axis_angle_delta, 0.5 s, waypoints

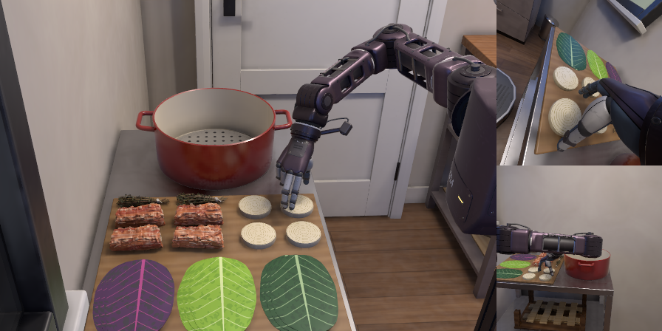R 379 -188 54, 0 0 -100, 40 92 0, 81, tips 13 -11 103, 20 89 104, 5 90 105, -8 34 55, -18 33 50. Base. Camera 449 800 763, 3 -84 -55, -100 -5 2

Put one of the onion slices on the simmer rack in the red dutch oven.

position: -0.2 0.1 -3.4; rotation: -0.69 0.72 0.00 0.4; thumb: 0.0 0.0 0.0; index: 0.0 0.0 0.0; middle: 0.0 0.0 0.0; ring: 0.0 0.0 0.0; little: 0.1 0.0 0.1
base: 0.0 0.0 0.0
